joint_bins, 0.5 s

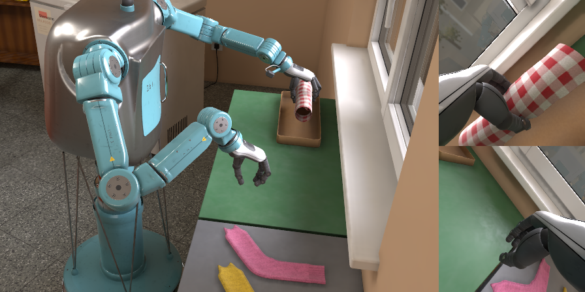R joints 29 42 -25 126 37 -85 25, 464 -216 118, -1 0 -100, 95 31 0, 25, tips 15 27 125, 21 67 125, 4 67 125. L joints 48 56 -48 96 31 -47 44, 611 350 100, 26 1 -97, -97 -1 -26, 50, tips 15 -4 124, 21 -69 126, 4 -69 126. Torso joints 289. Base. Camera 538 -1365 955, -12 84 -54, 99 16 4

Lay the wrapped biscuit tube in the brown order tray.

128 128 128 128 128 128 128 69 128 128 128 128 128 128 128 128 128 115 120 121 111 111 151 139 93 128 128 128 128 128 128 128 128 128 128 128 128 128
